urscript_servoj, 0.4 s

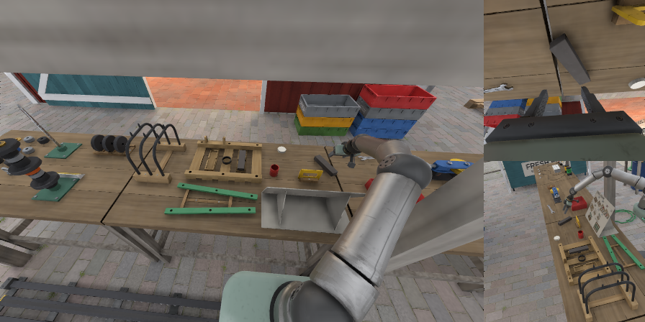R joints 41 64 26 62 -13 30 -25, 748 -330 936, 52 -2 -85, 1 100 -2, 66. Torso joints 587. Base. Camera 13 157 1600, 70 6 -72, 8 -100 0
servoj([0.7221, 1.1104, 0.4496, 1.0734, -0.2207, 0.5236, -0.4409])
rq_move(103)
set_torso([0.587])
set_base([0.000, 0.000, 0.0000])

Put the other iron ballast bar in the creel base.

servoj([0.7469, 1.1836, 0.5601, 0.9701, -0.2418, 0.6621, -0.6652])
